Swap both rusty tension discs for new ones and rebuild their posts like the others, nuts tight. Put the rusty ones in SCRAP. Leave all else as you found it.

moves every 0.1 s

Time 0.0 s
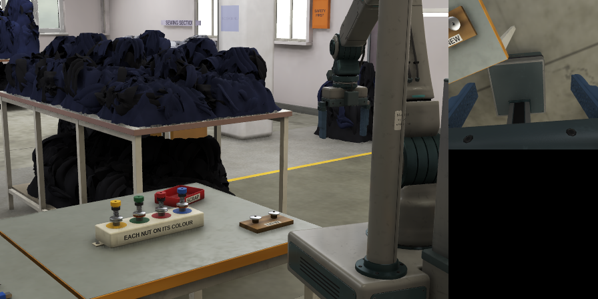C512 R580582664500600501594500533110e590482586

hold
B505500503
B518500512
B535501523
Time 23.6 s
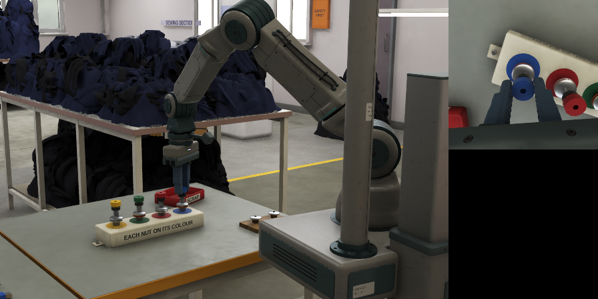C512 R473619660500600500455500411025e516508603

hold
R500500500500488500500
R500500500500467501500
R500500500500450501500
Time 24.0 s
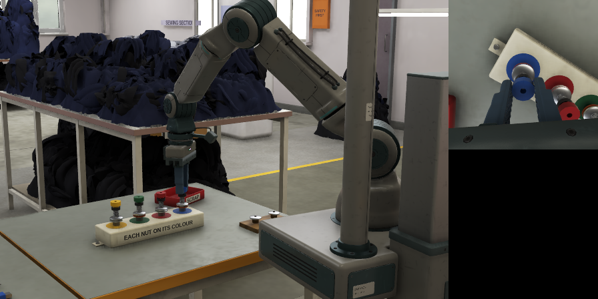C512 R473619660500600500482500402025e517507604

R500500500500444500500
R500500500499444500500
R500500500499443500500
R500500500499443500500
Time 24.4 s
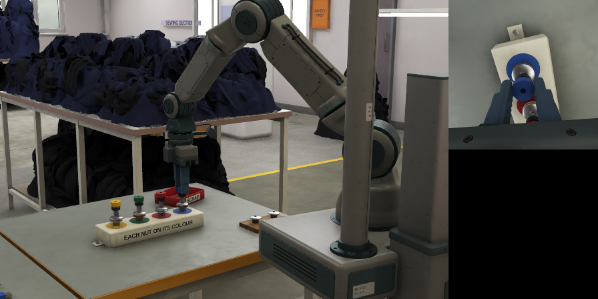C512 R473619660500600501549500413025e521505611

R500500500499443500500
R500500500499444500500
R500499500499444500500
R500499500499443500500
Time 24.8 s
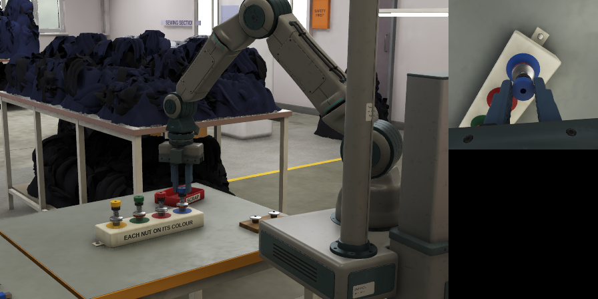C512 R473619660500600501597500474025e526503617

R500499501499443500500
R500499501499443500500
R500499501500443500500
R500499501500443500500
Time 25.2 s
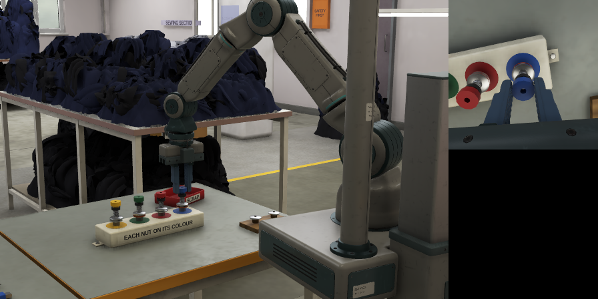C512 R473619659500600500580500560025e530503623

R500499501500444500500
R500499500500444500500
R500499500500443500500
R500499500500443500500
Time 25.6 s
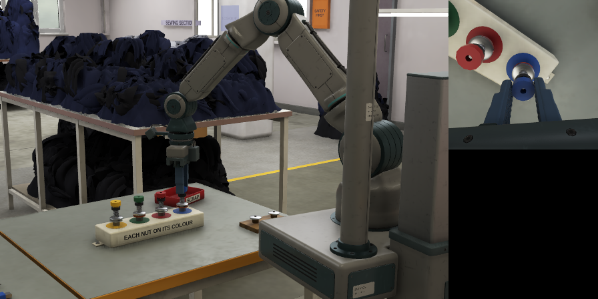C512 R473619659500600500514500599025e534504629

R500499500500443500500
R500499500500443499500
R500499500500443499500
R500500500500444500500
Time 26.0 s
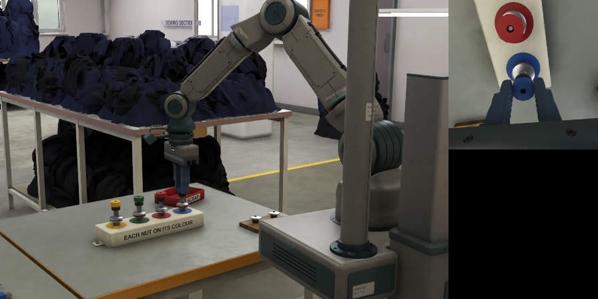C512 R474619659500600500439500579025e538505636

R500500500499444500500
R500500500499443500500
R500500500499443500500e513509520
R500500500499443500500
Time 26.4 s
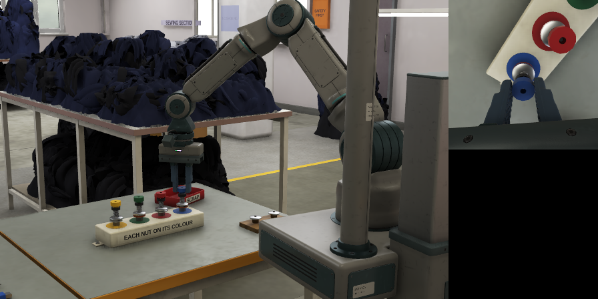C512 R474619659500600500401500512025e543508643

R500500500500444500500
R500500500500444499500
R500500500500443499500
R500500500499443499500
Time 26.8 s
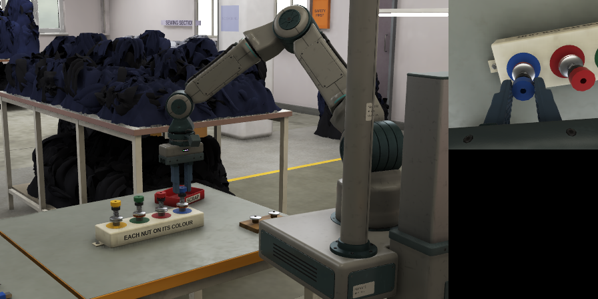C512 R474619659500600500422500438025e547512650

R500500500499443499500
R500500500500455500500
R500500500500476500500
hold
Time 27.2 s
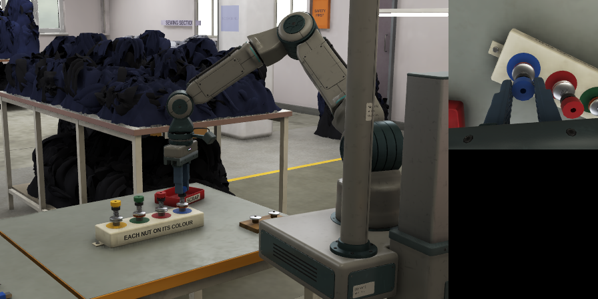C512 R474619659500600500462500407025e550516655

hold
hold
R500500500500500500511
hold
hold
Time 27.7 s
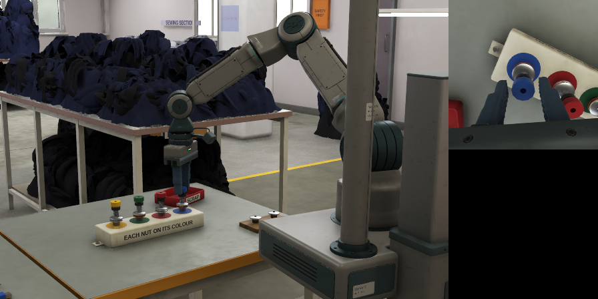C512 R473619659500600500462500407036e550516655

hold
R500500500500512500500
R500500500500533500500
R500499500500550500500
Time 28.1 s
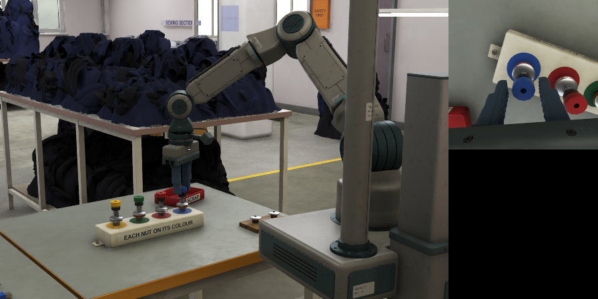C512 R473619659500600500452500412036e549515653

R500499500501556500500
R500500500501557500500
R500500500500557501500
R501499500500557501500
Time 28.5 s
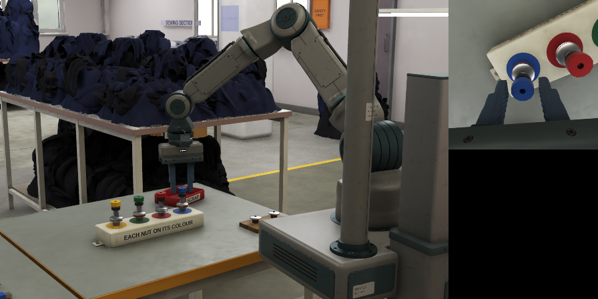C512 R473619659500600500402500480036e545510646

R501499500500557500500
R500500500500557500500
R500500500500557500500
R501500500501556500500
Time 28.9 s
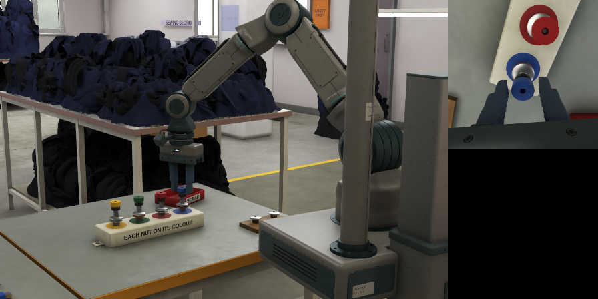C512 R474619660500600500418500557036e541507640

R500499500501556500500
R500500500500556500500
R500500500500557500500
R500500500500557500500
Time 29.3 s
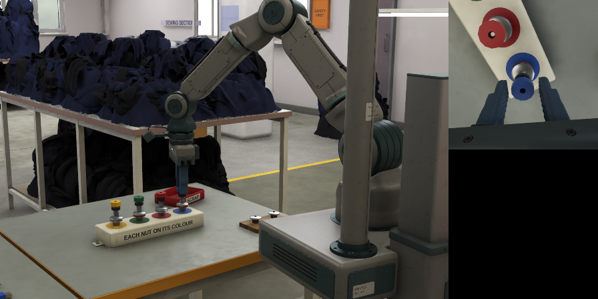C512 R474619660500600500482500598036e537504633

R500499500500557500500
R500499500500557500500
R501500500500556500500
R500500500501556500500
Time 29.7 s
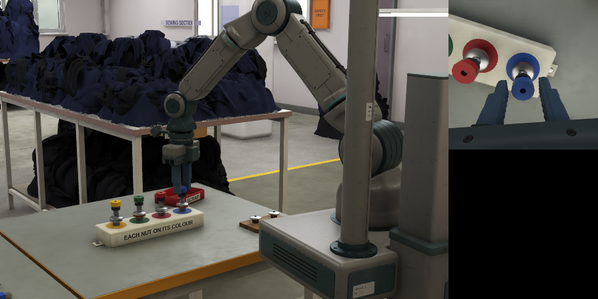C512 R473619660500600500558500582036e532503627

R500500500501557500500
R500500500500557500500
R500500500500556500500
R500500500500556500500
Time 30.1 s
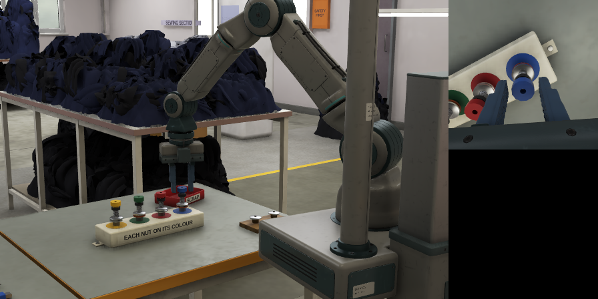C512 R473619660500600500597500525036e528503620

R500500499500557500500
R500500500500557500500
R500501500500557500500
R500501500500556500500
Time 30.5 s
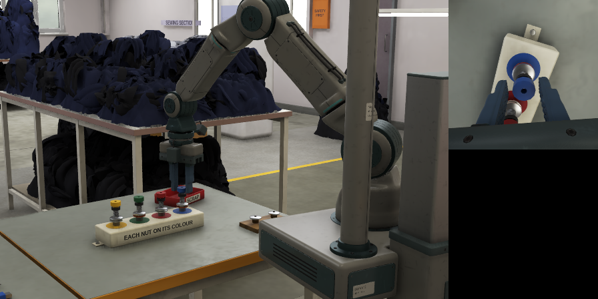C512 R473619660500600500580500440036e524504614

R501500499500556499500
R501499500501557499500
R500500500501557500500
R500501500501557500500
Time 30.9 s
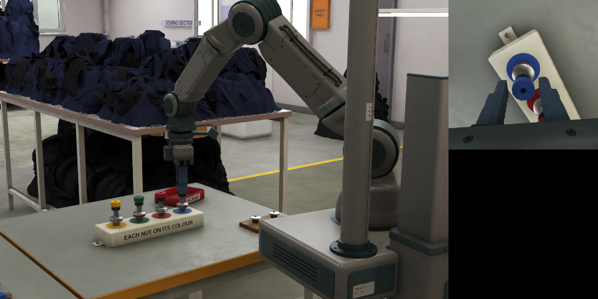C512 R473619660500600500524500403036e519506608

R500500500500556500500
R500499500500544500500
R500500500500524500500
hold
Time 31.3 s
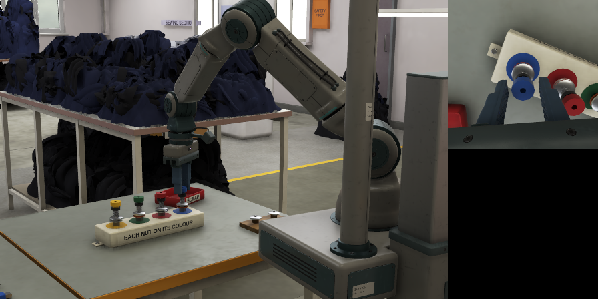C512 R473619660500600500455500410036e516508603

hold
R500500500500499500465
hold
hold
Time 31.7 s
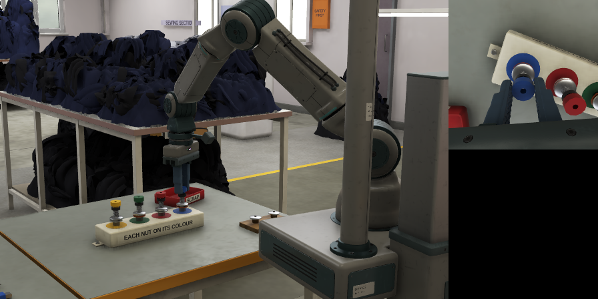C512 R473619660500600500455500411025e516508603

hold
R500500500500488500500
R500500500500467500500
R500500500500450500500
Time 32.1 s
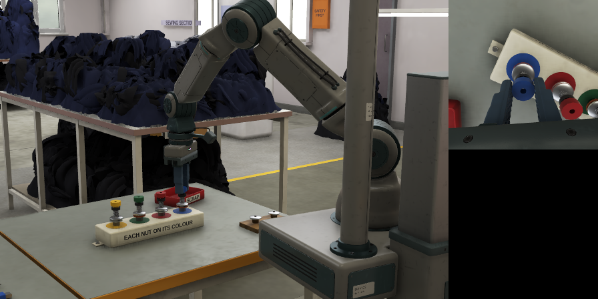C512 R473619660500600500473500404025e517507604

R500500500500444500500
R500499500500443500500
R500499500500443500500
R500499500499444500500
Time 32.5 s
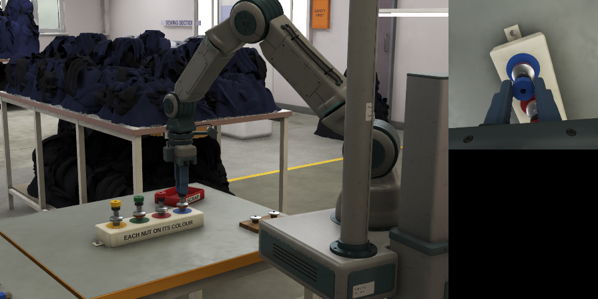C512 R473619660500600500550500413025e521505610

R500499500499444500500
R500499500499443500500
R500499501499443500500
R500499501499443500500
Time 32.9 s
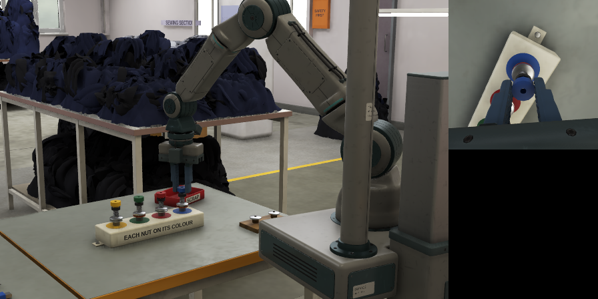C512 R473619659500600500597500474025e526503617

R500499501499443500500
R500499501499444500500
R500499501500444500500
R500499501500443500500
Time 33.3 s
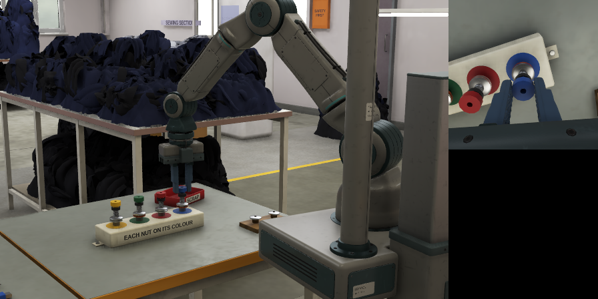C512 R473619659500600500586500551025e530503623

R500499501500443500500
R500499501500443500500
R500499500500443500500
R500499500500444500500
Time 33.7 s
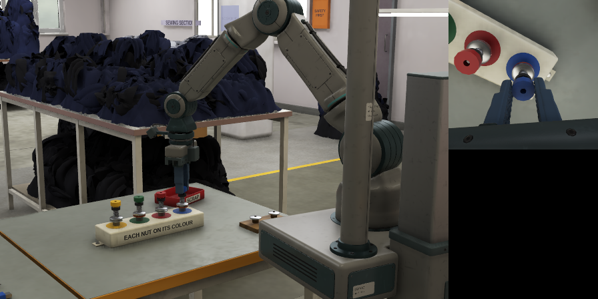C512 R474619659500600500524500597025e534504629

R500499500499444500500
R500499500499443499500e512505520
R500499500500443499500
R500499500500443500500
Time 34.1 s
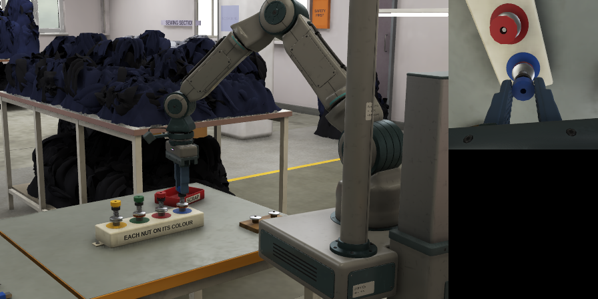C512 R474619659500600500447500585025e539505636

R500499500499443500500
R500499500499444500500
R500498500499444500500
R500498500499443500500
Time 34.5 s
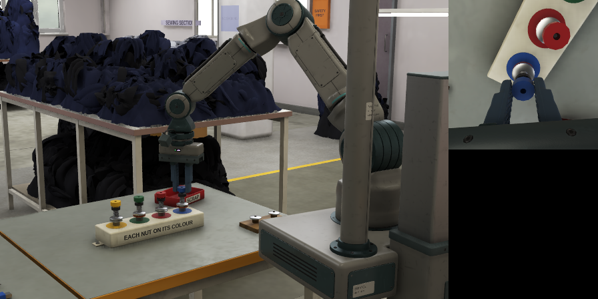C512 R474619659500600500403500522025e543508643

R500497500500443500500
R500497500500443500500
R500496500500443499500
R500495500500443499500
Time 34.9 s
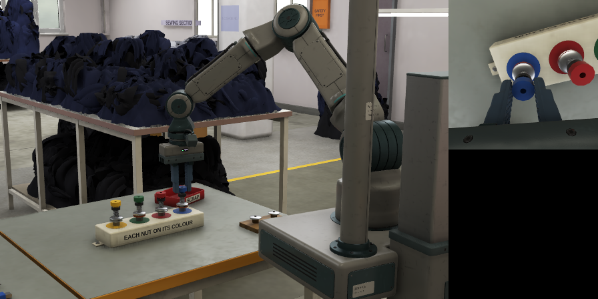C512 R474619659500600500416500446025e547512650

R500495500499444499500
R500495500499456500500
R501500499499476500500
R500501499
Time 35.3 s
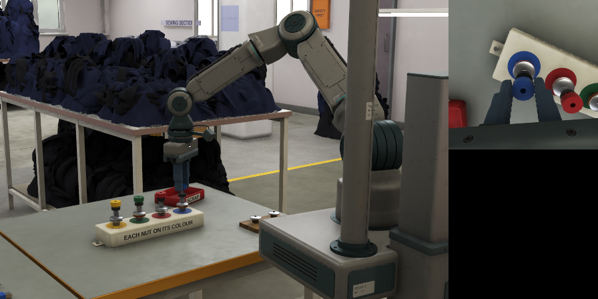C512 R473618659500600500462500408025e550515655

hold
hold
hold
hold
R500496500
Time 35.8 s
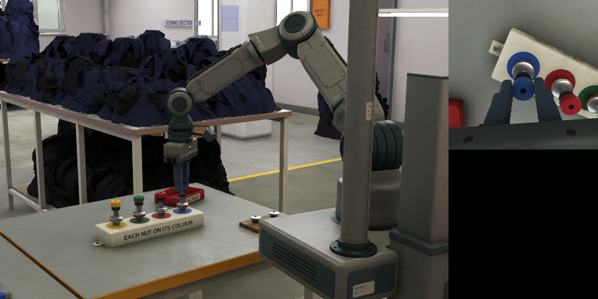C512 R473618659500600500462500407025e550516655

R500492500500504500500
R501493500501523500500
R501497500501544500500
R500500499500555500500
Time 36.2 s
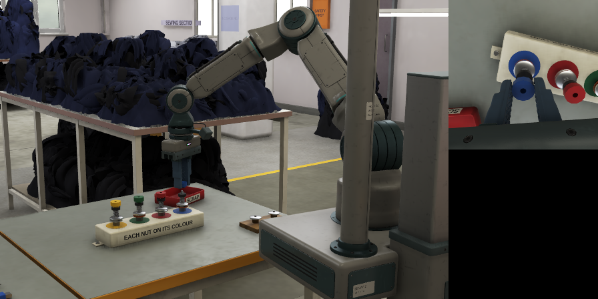C512 R474616659500600500436500423025e549512651

R500499500500557500500
R500499500500558500500
R500499500501558500500
R500500500501558500500
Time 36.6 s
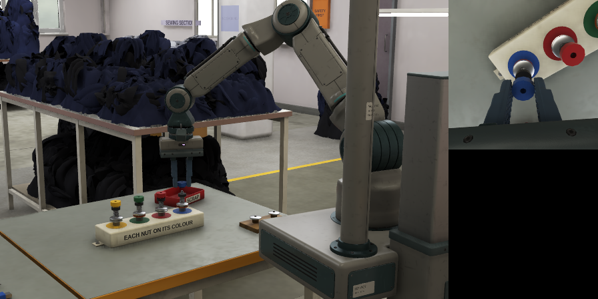C512 R473615659500600500400500493025e545508644

R501500500501558500500
R500500500500558500500
R500500499500558500500
R500500500501558500500
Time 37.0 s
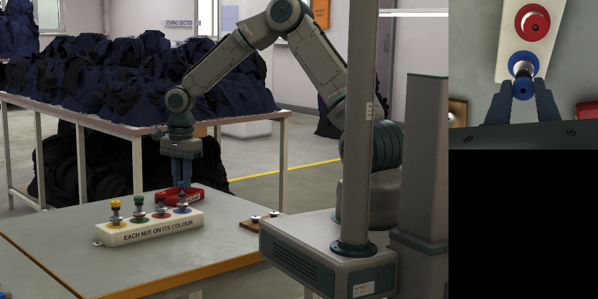C512 R473616659500600500426500567025e541505638

R501500499501558500500
R500500500500558500500
R500499500500558500500
R500499500500558500500
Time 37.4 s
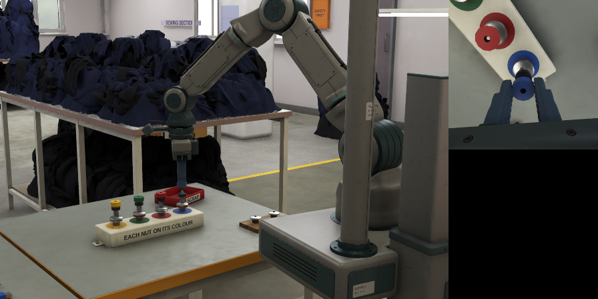C512 R473616659500600500498500600025e537503631

R500500499501558500500
R500500500501558500500
R500499499501554500500
R501494492500535500500
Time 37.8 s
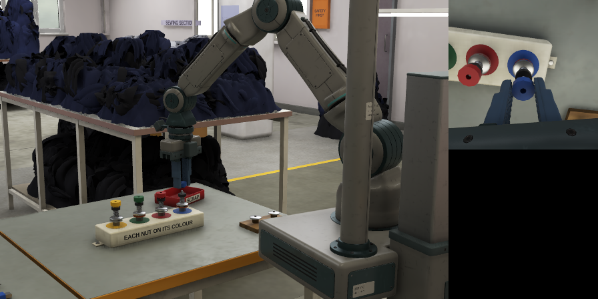C512 R473615659500600500570500571025e533502624

R501491482500514500500
R502493468
R502499456500500500500
R502510451
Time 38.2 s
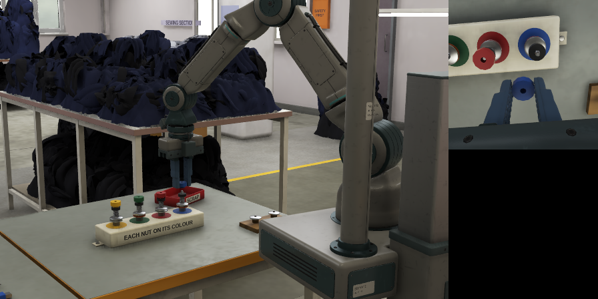C512 R474613648500600500579500561025e534497617

R502522455
R502537468
R501547481
R501551493
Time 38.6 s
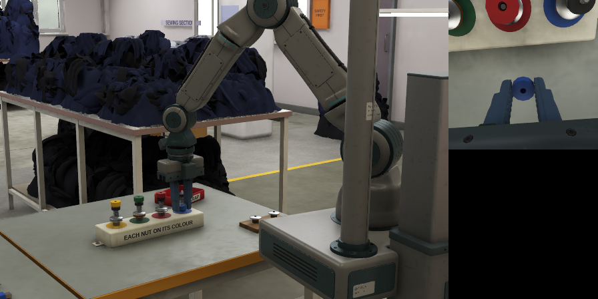C512 R475626634500600500579500561025e528500614

R500548498
R500536500
R500522500
R500509500
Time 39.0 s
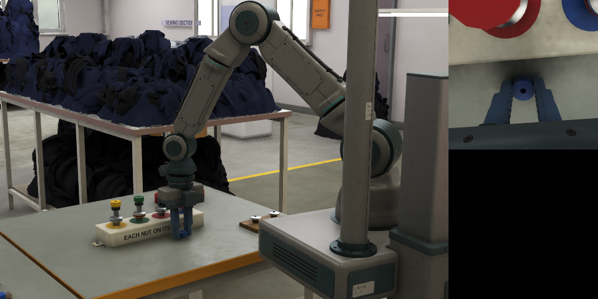C512 R475642633500600500579500561025e520509617

R500503500
hold
hold
R500501500500500500513
hold
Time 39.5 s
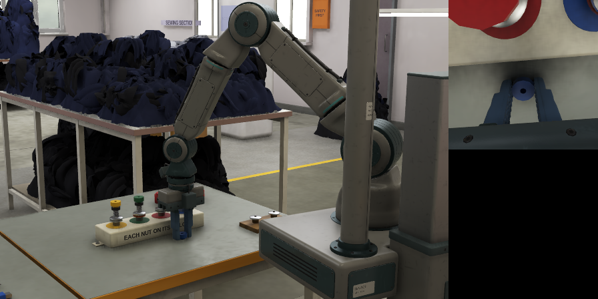C512 R475642633500600500579500561036e519509617

hold
hold
R500497500
R500491500
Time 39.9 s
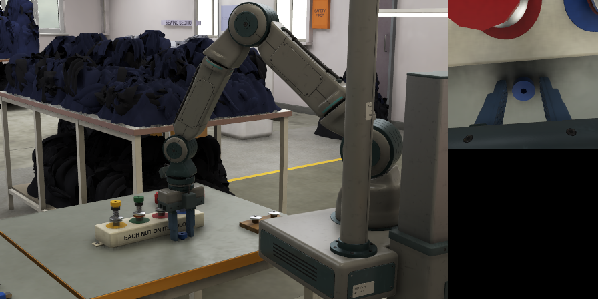C512 R475642633500600500579500561038e519509617

R501479500500500500504
R501463500
R500452503
R499446508
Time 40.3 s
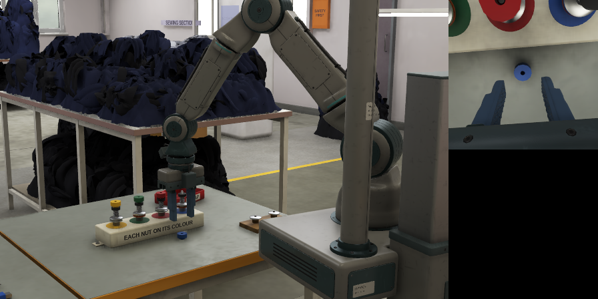C512 R475627634500600500579500562042e527501614

R499451520
R499462534
R499478547
R498491552
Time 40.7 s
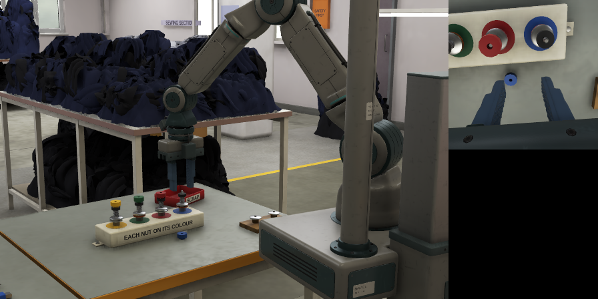C512 R474613648500600500579500562042e534497616

R498500545
R499506531
R499507517
hold
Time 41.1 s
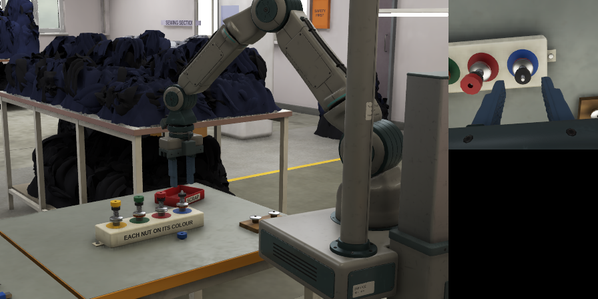C512 R474615659500600500579500562042e533501623

hold
hold
hold
R500506500
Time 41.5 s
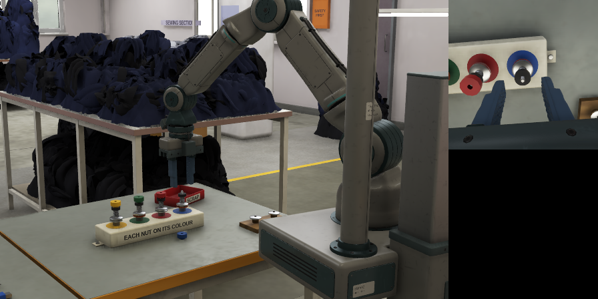C512 R474615660500600500579500562042e533501624

R499513499
R499523499
R500529500
R501527500
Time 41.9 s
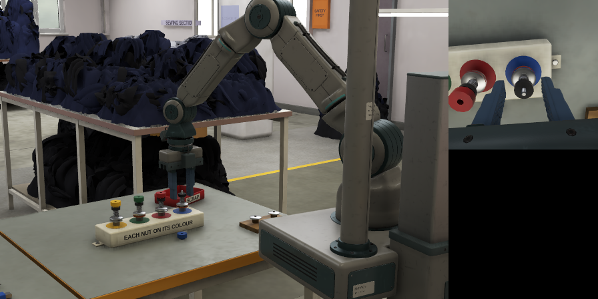C512 R473625660500600500579500561042e529505626

R500518500
R500508500
R500503500
hold
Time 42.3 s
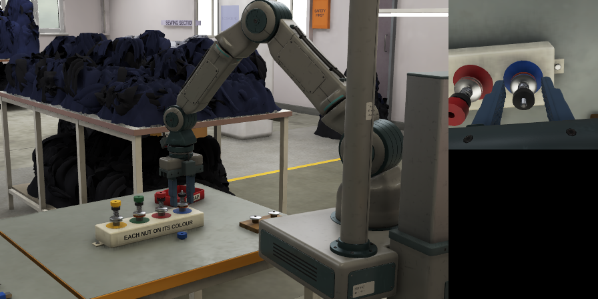C512 R473628660500600500579500561042e527507627

R500500500500500500460
R500500500500500500460
R500500500500500500469
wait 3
R500495500
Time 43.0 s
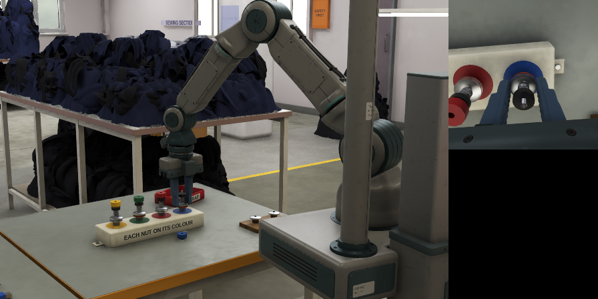C512 R473628660500600500579500561030e527507627

R500489500
R500481500
R500477500
R500474500
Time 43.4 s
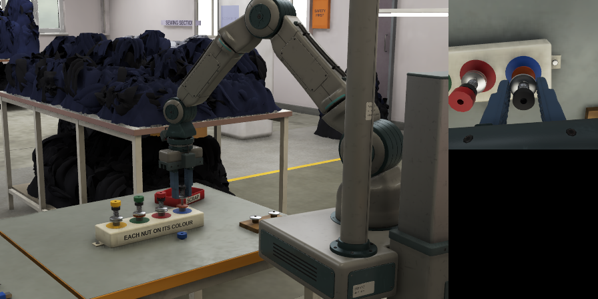C512 R473622660500600500579500561030e530504625

R501474500
R502479498
R504485495
R508493489
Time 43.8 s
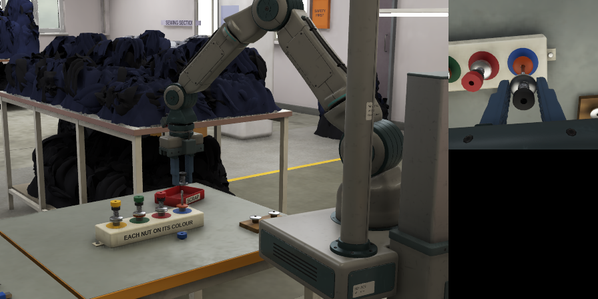C512 R474613659500600500579500562030e534500623

R512497484
R516501479
R518503476
R519508476
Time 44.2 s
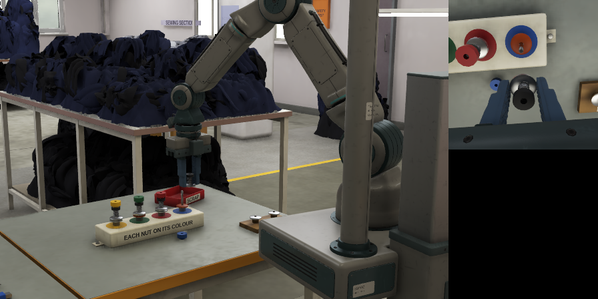C512 R480613651500600500579500562030e537496618

R518513478
R515520482
R511525486
R507530491
